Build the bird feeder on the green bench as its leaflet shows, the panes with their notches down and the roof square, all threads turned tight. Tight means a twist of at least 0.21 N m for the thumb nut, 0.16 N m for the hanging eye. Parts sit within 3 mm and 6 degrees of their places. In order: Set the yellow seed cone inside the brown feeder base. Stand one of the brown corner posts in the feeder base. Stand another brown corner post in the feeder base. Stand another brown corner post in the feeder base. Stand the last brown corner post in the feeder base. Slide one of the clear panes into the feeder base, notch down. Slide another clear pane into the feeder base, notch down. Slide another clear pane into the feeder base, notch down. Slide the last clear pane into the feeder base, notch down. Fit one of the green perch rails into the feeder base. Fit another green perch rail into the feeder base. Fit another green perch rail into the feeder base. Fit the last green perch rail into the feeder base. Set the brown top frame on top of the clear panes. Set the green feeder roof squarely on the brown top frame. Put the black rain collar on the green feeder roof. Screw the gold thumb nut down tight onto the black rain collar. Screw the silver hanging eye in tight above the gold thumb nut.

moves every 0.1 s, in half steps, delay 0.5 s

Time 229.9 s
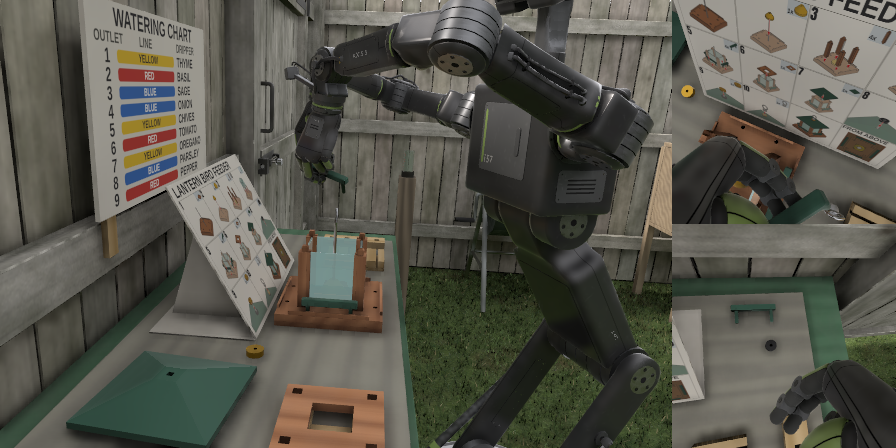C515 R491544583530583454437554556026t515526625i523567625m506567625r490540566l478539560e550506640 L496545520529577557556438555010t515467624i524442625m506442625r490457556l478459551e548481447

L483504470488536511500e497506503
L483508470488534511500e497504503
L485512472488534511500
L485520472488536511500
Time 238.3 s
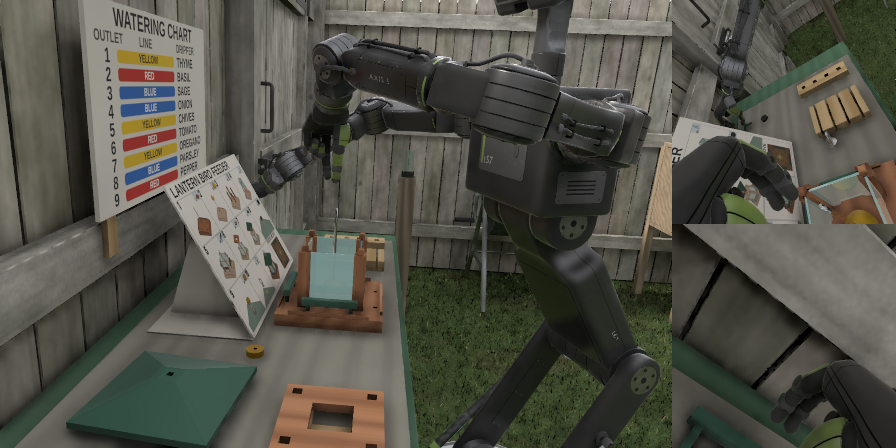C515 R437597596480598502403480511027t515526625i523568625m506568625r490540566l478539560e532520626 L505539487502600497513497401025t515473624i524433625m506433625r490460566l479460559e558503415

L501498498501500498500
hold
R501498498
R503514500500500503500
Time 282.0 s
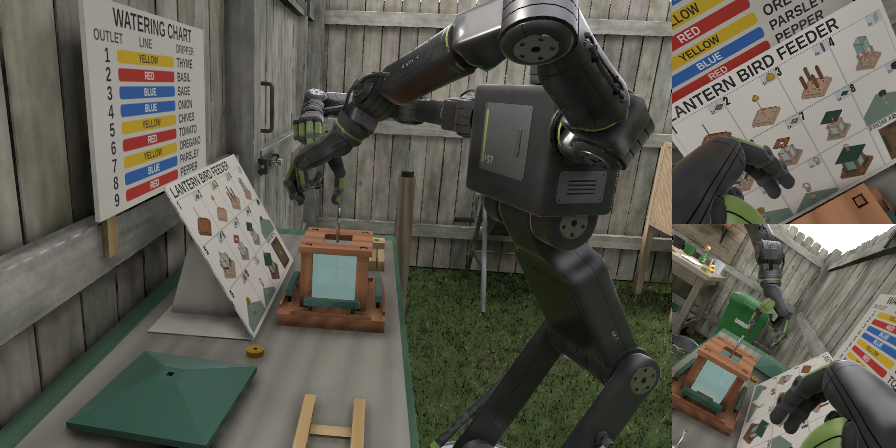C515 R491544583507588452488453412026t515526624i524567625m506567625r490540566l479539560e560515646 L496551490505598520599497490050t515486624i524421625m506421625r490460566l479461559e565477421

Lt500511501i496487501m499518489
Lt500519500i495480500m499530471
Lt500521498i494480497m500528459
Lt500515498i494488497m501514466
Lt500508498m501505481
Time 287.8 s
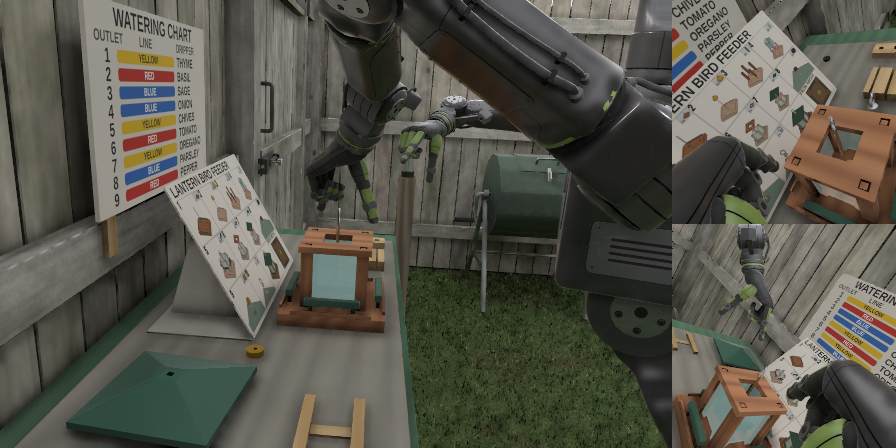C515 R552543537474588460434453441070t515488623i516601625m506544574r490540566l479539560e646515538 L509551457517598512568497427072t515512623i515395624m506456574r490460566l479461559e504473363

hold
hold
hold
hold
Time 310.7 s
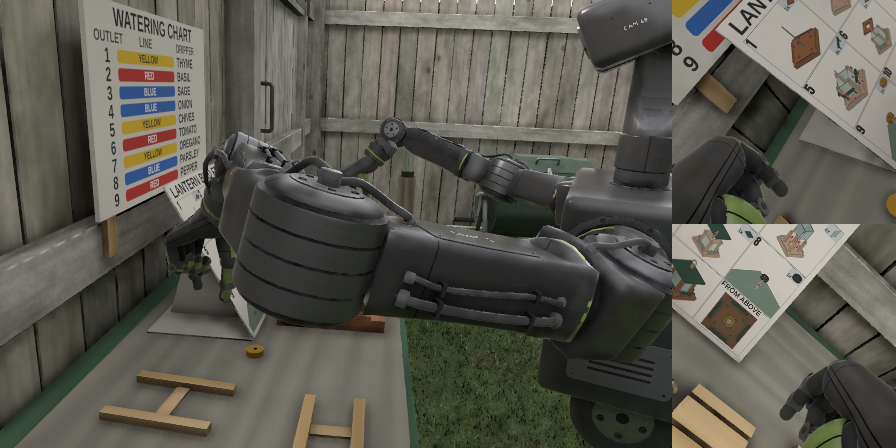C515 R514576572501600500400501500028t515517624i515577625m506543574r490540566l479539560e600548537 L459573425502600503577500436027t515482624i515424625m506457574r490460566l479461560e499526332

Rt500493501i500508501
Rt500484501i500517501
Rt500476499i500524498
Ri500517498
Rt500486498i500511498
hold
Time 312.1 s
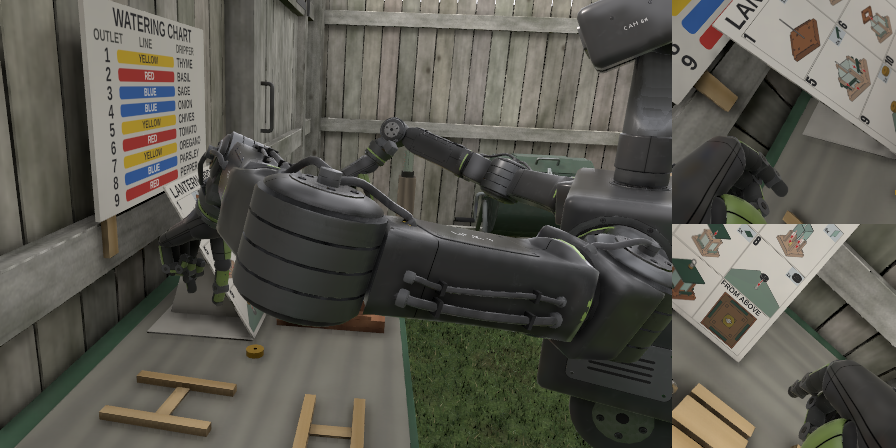C515 R514576572501600500400501500071t515488623i515604624m506543574r490540566l479539560e600548537 L458573423500600500576500435027t515482624i515424625m506457574r490460566l479461560e499526333

B516449542
B514454538
B512463531
B508474522
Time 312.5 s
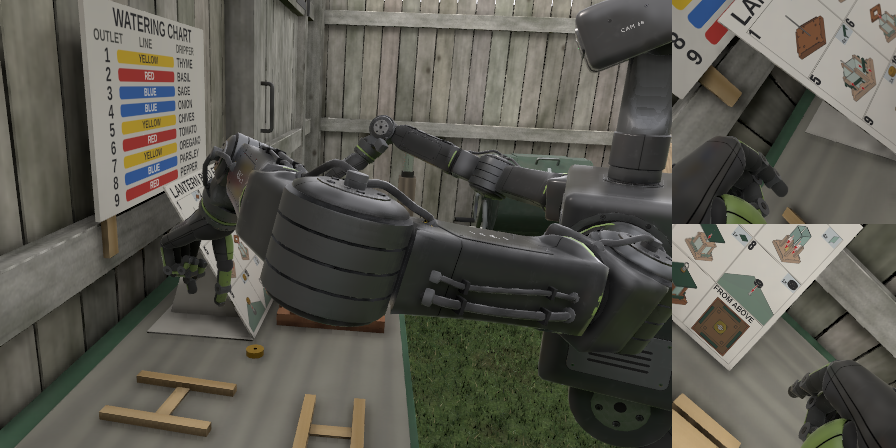C515 R504576577501600500400501493071t515488623i515604624m506543574r490540566l479539560e590548552 L459573425500600501581500441027t515482624i515424625m506457574r490460566l479461560e508526340

R501494493 B504487511
B501492507
B501485512
B502471523
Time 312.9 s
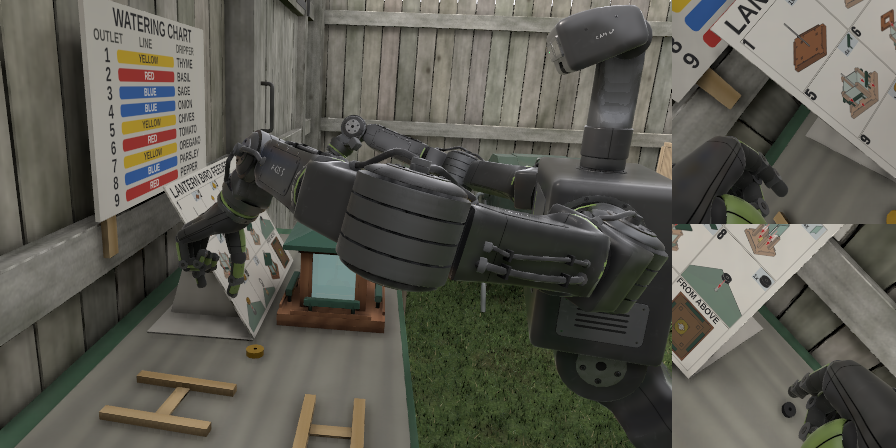C515 R487576587501600500402501481071t515488623i515604624m506543574r490540566l479539560e577548571 L461573431500600500587500451027t515482624i515424625m506457574r490460566l479461560e520526350

B503458532
B504450538
B504446541
B504447541
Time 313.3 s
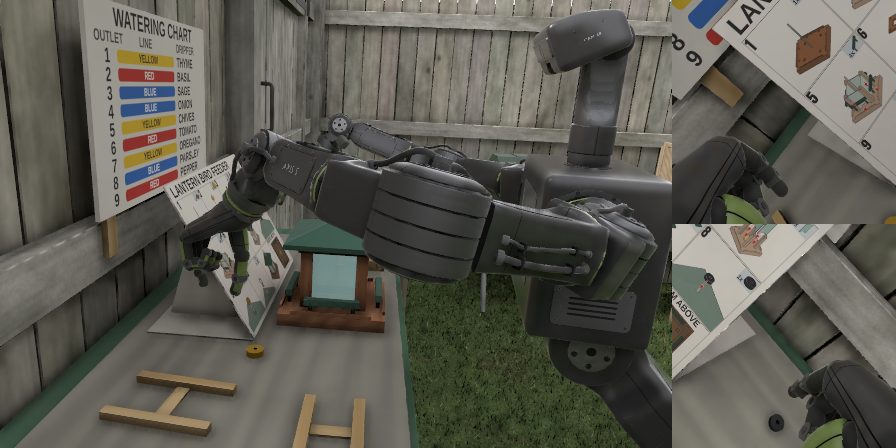C515 R482575588501600501403501477071t515488623i515604624m506543574r490540566l479539560e573548576 L462574430500600501589500455027t515482624i515424625m506457574r490460566l479461560e524526353

B504453537
B503462530
B502473521
B501487510
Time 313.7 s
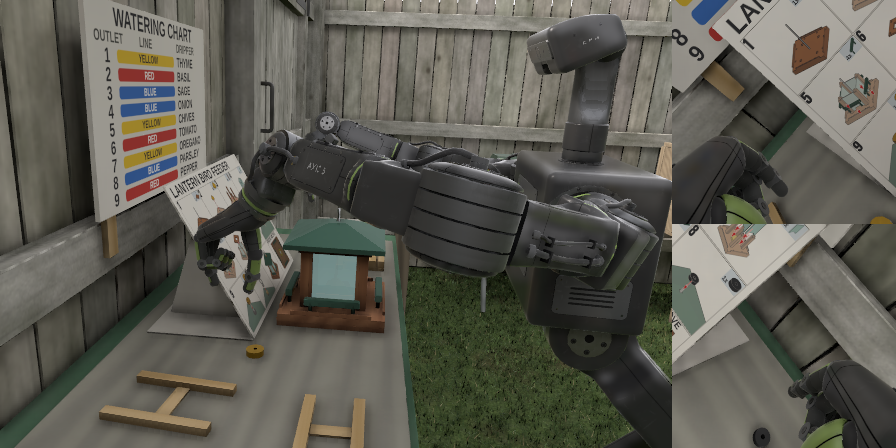C515 R473576593501600500405501469071t515488623i515604624m506543574r490540566l479539560e565548587 L466573435500600500593500462027t515482624i515424625m506457574r490460566l479461560e533526361

hold
hold
hold
hold
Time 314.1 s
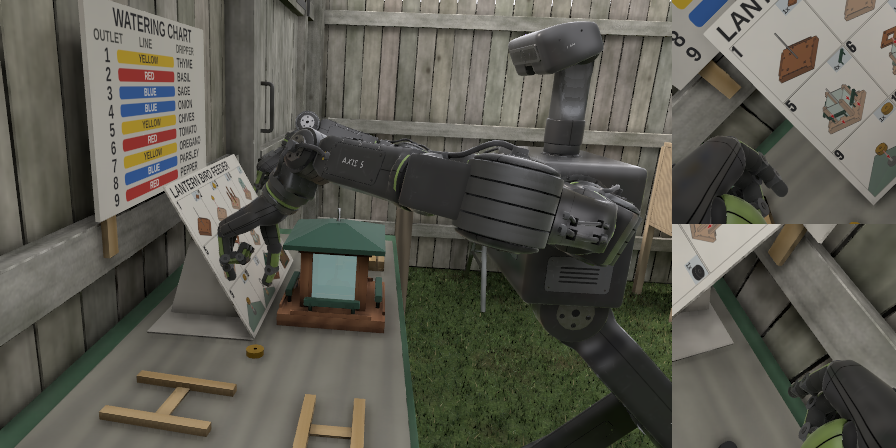C515 R459576598501600500409501458071t515488623i515604624m506543574r490540566l479539560e551548603 L472573440500600500596500474027t515482624i515424625m506457574r490460566l479461560e548526375

hold
hold
hold
hold
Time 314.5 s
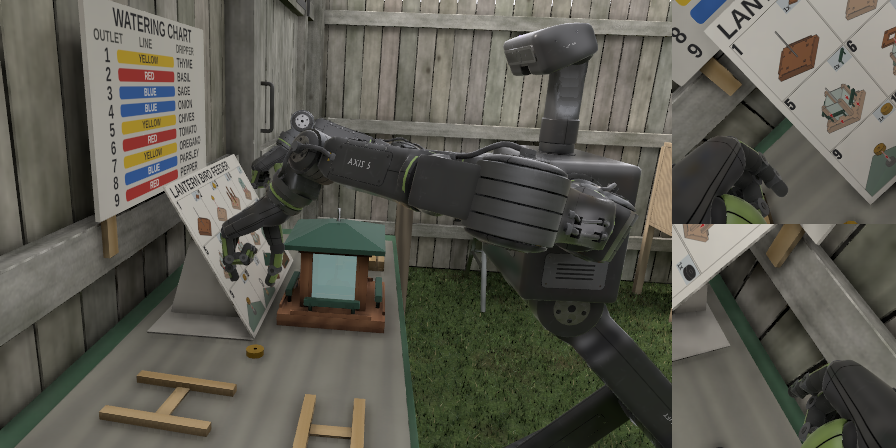C515 R458575597500600501410501457071t515488623i515604624m506543574r490540566l479539560e551548604 L472574439500600501597500475027t515482624i515424625m506457574r490460566l479461560e548526376

hold
R504528498t500516501i500488501
R505560497t500517500
R507584495t500514497i500488498
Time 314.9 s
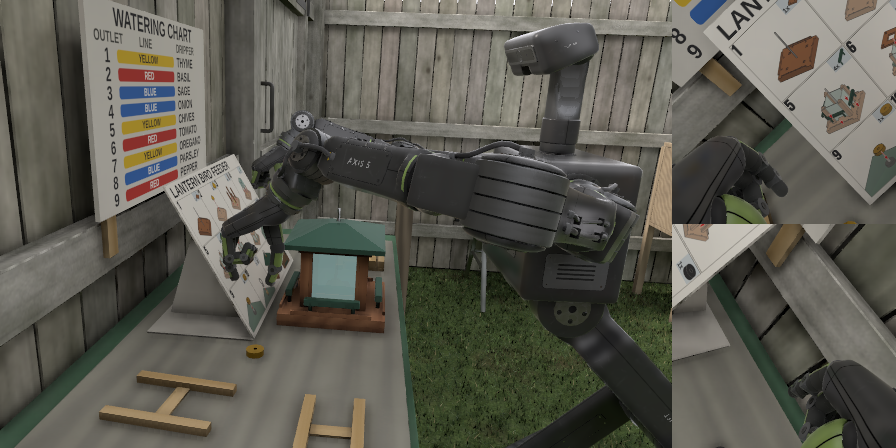C515 R458576598501600500410501457071t515488623i515604624m506543574r490540566l479539560e551548604 L472573440500600500597500475027t515482624i515424625m506457574r490460566l479461560e548526376

R505590494t500510490i500489488
R507580495t501511484i501487482
R507558495t501510487i501490486
R504528495t499504496i500501499
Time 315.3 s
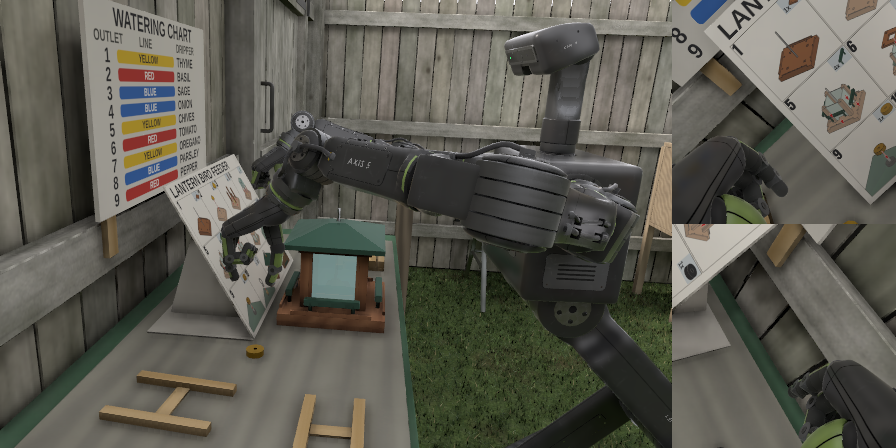C515 R459580598501600500410501457058t515497624i515596626m506543574r490540566l479539560e552551605 L472573440500600500597500475027t515482624i515424625m506457574r490460566l479461560e548526376

Rt499504499i500498501m500500499r500500499l500500499
Rt500503498i500497498m500501500r500499500
Ri501497496r500499500
Ri501499498m500500501r500500501
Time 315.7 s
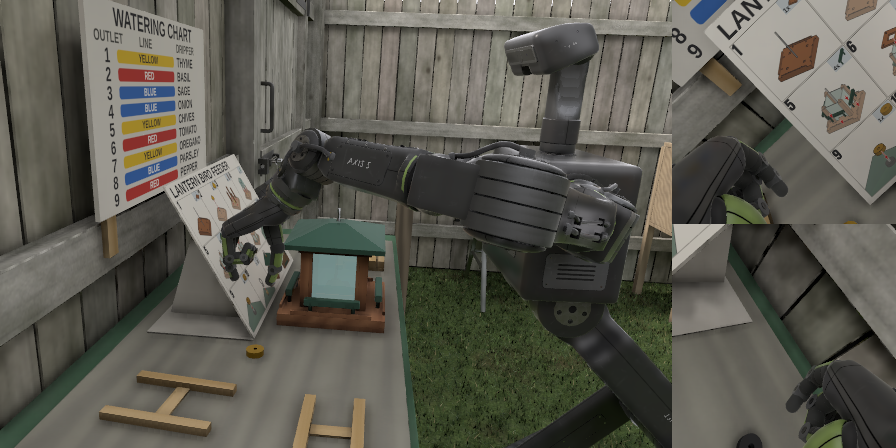C515 R460599597501600500410501457032t516514611i516578610m506543574r490540566l479539560e555559606 L472573440500600500597500475027t515482624i515424625m506457574r490460566l479461560e548526376

R503500500t501501499i501496499m500499500r500501500
R501518498500502500500t501501500i500498500l501500501
R500536497t500502500i500498500m500500499l501500500
R500540497t500500501i500501500m500501500
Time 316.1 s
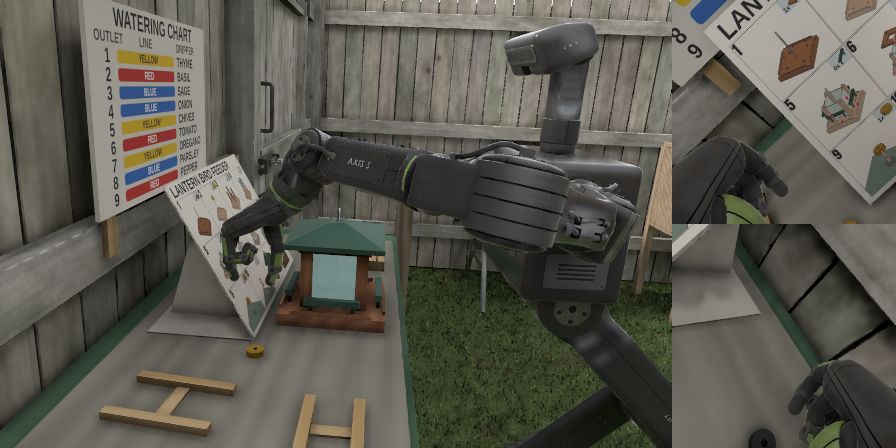C515 R460601597501600500410501457025t516519607i516575608m506544574r490540566l478539559e555559606 L472573440500600500597500475027t515482624i515424625m506457574r490460566l479461560e548526376

R501532498499500502500
R504518498m500500501
Rt500500499
R503498500
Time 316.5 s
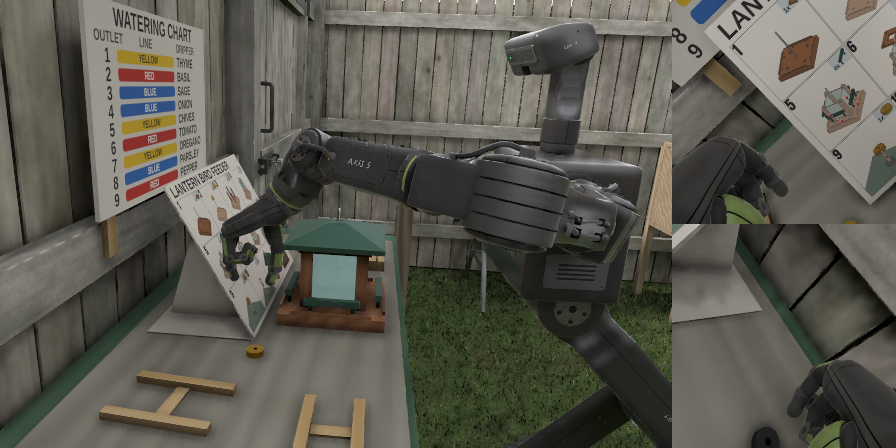C515 R460605596501600500409501458023t517520606i517573607m506543574r490540566l479539560e555561605 L472573440500600500597500475027t515482624i515424625m506457574r490460566l479461560e548526376

Rt501505500i500496501
hold
Ri500495500
Rt500502500i501495500
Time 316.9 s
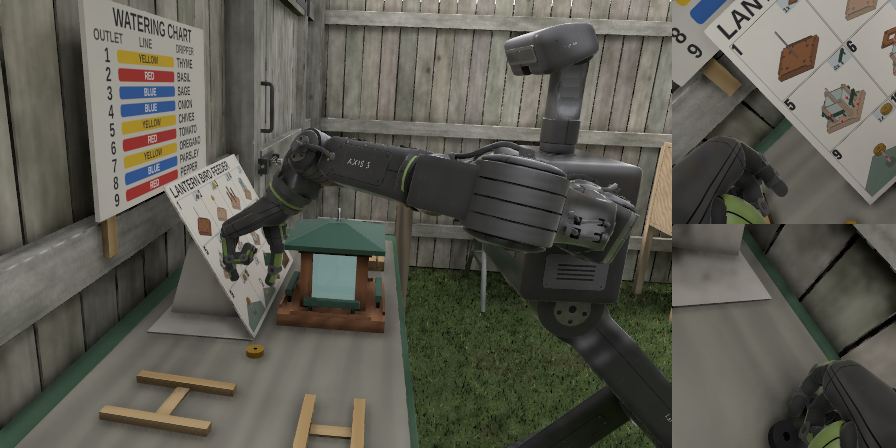C515 R460610596500600499409500458023t516520607i517574607m506544575r490540566l479539559e556563605 L472573440500600500597500475027t515482624i515424625m506457574r490460566l479461560e548526376

Ri501495500
Rt500502500i501495500
Rt500503500i500495500
Rt500500499i500499499
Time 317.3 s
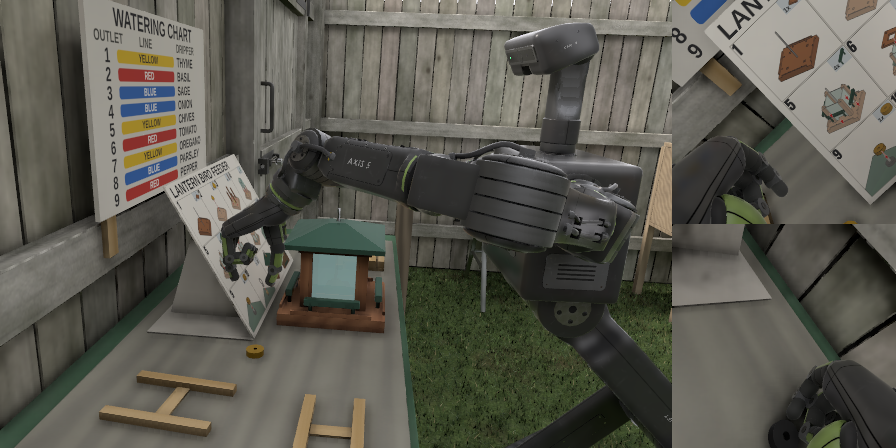C515 R460610596500600499409500458017t517524607i517570608m506544575r490540566l479539559e556563605 L472573440500600500597500475027t515482624i515424625m506457574r490460566l479461560e548526376

Rt500502498i500498498m500500498r500500498l500500499
Rt500504498i500497498m500500497r500500497l500500497
Rm500500497
Ri501495499m500500497r500500497l501500497
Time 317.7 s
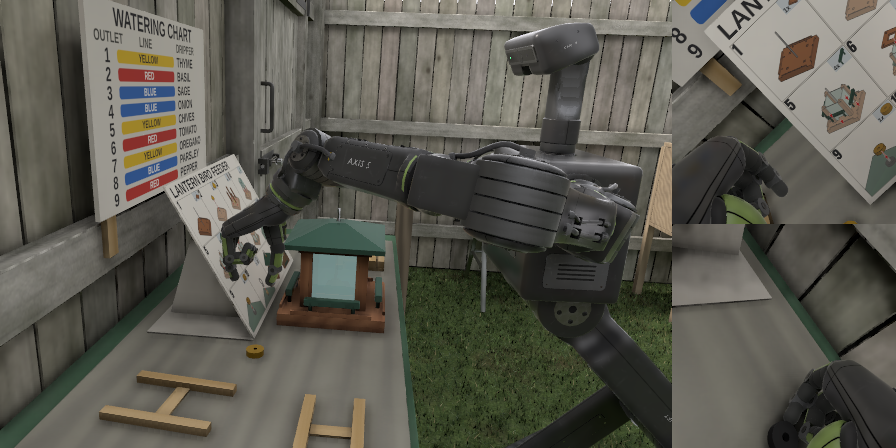C515 R460610596500600499409500458013t517526607i518564608m506544575r490540566l479539559e556563605 L472573440500600500597500475027t515482624i515424625m506457574r490460566l479461560e548526376

Rt500503499m500500497r500500497
Rm500500497r500500497l501501498
Rm500500497r500500497l500500498
R501494498
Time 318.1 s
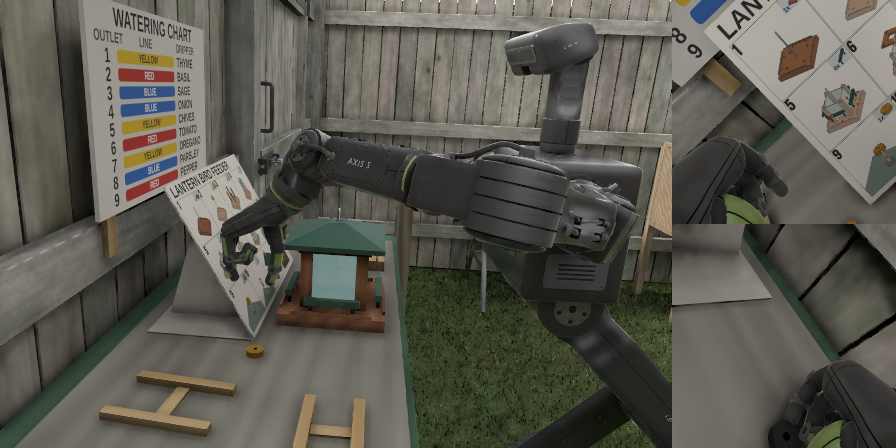C515 R460610596500600499409500458011t517528606i518565607m506544572r490540563l479539557e556563605 L472573440500600500597500475027t515482624i515424625m506457574r490460566l479461560e548526376

R501470498m500500497r500501497l500500498e497482503
R501442498
R501412498i501494498m500500497l500501499
R503396497r499501499l500501499
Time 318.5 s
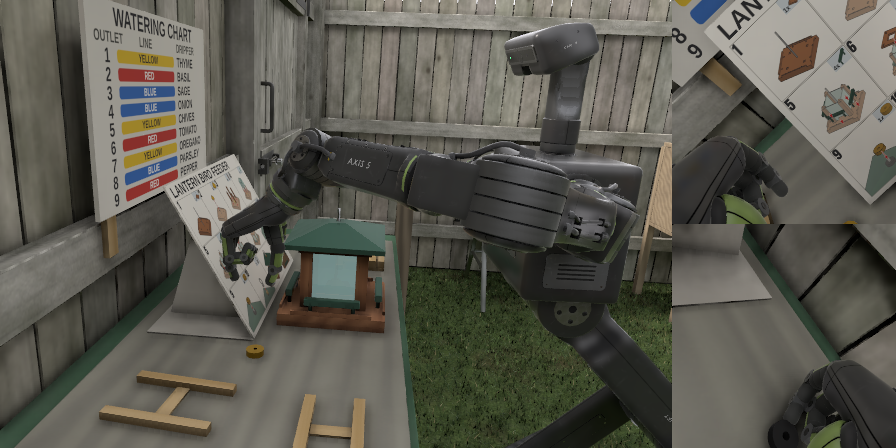C515 R460610596500600499409500458011t517528606i518565608m506544568r491540560l479540554e556563605 L472573440500600500597500475027t515482624i515424625m506457574r490460566l479461560e548526376

R503388497
R501386498m500501499r499501499l500501499
R501386498
R503386497
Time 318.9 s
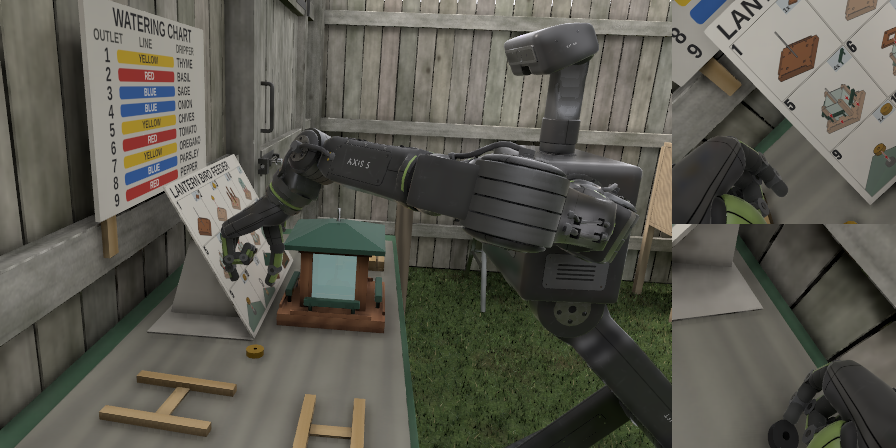C515 R459599596500600500409500458011t517528606i518565608m506544565r491541557l479540552e555558606 L472573440500600500597500475027t515482624i515424625m506457574r490460566l479461560e548526376

R506390490e480444483
R511394475e486442486
R524412450e497466495
R534434425e507486504
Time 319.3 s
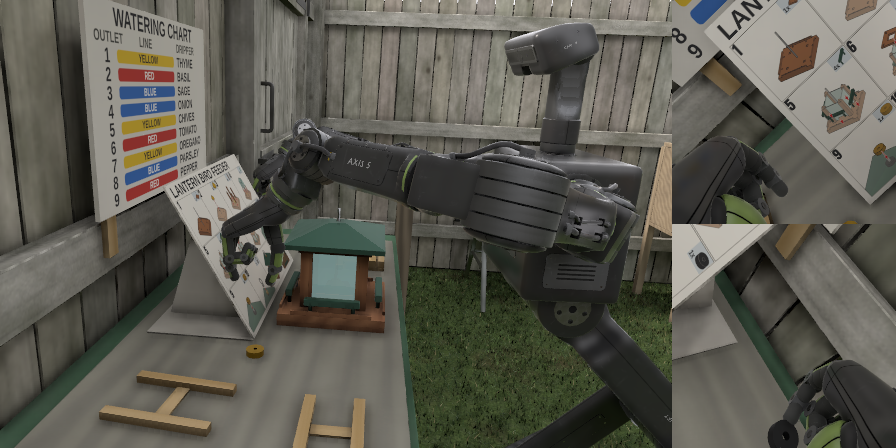C515 R459578596500600500409500458011t518528606i518564608m506544563r490542556l478541551e553551605 L472573440500600500597500475027t515482624i515424625m506457574r490460566l479461560e548526376

R542462410
R547482401
R548494396
R548498396
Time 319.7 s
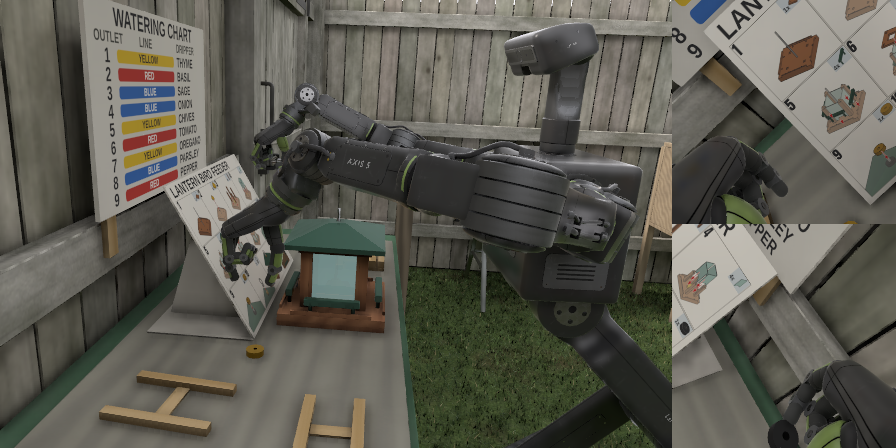C515 R461555593500600500409500458011t518528606i518564608m506545563r490542556l478541551e550540603 L472573440500600500597500475027t515482624i515424625m506457574r490460566l479461560e548526376

R548500396
R548498396e489496491
R548496396e486488486
R548496396
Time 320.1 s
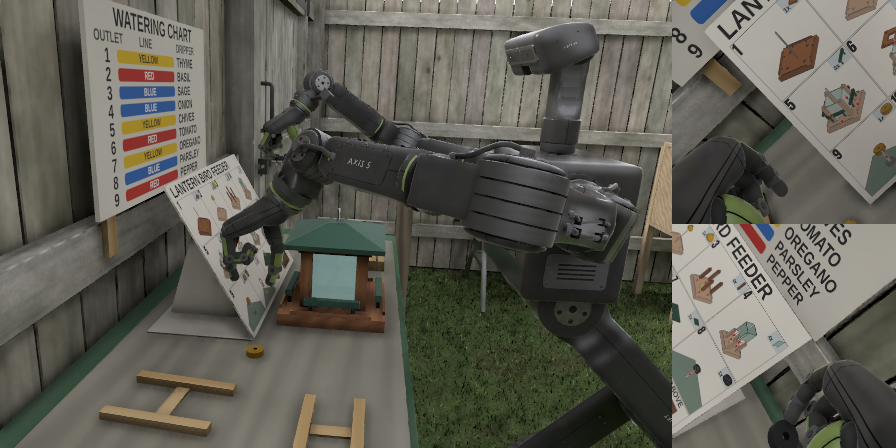C515 R471548570500600501409500458011t518528606i518564608m506545563r490542556l478541551e552539605 L472573440500600500597500475027t515482624i515424625m506457574r490460566l479461560e548526376

R548498399498498499500
R546496398
R548498396
R548498396
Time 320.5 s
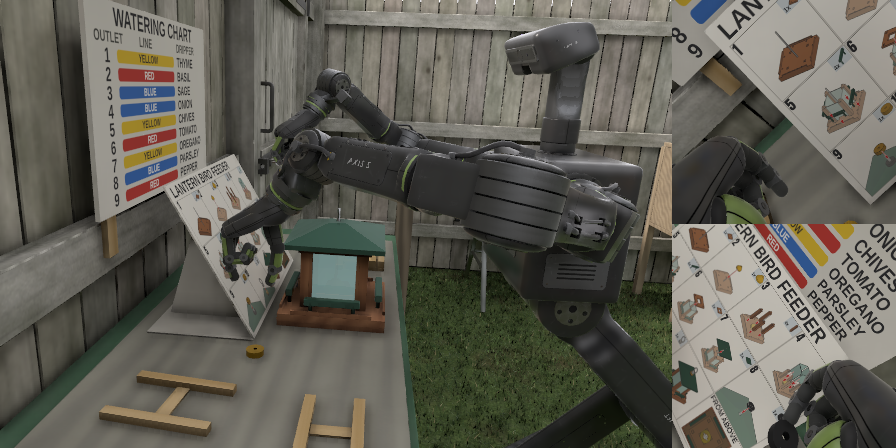C515 R480548551500600501409500458011t518528606i518564608m506545563r490542556l478541551e551540604 L472573440500600500597500475027t515482624i515424625m506457574r490460566l479461560e548526376

R548498399
R548500399
R548506399
R547514404e464478434
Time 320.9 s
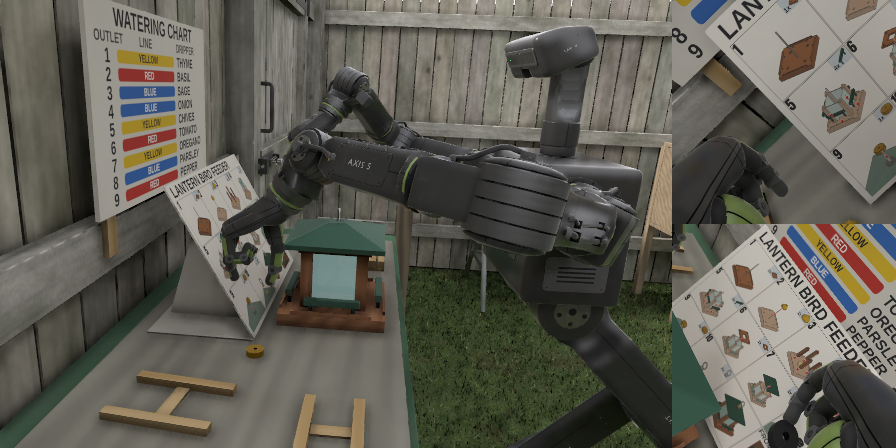C515 R491548526500600501409500458011t518528606i518564608m506545563r490542556l478541551e544536596 L472573440500600500597500475027t515482624i515424625m506457574r490460566l479461560e548527376

R535528430
R522540458
R511530483498498499500
R505508497
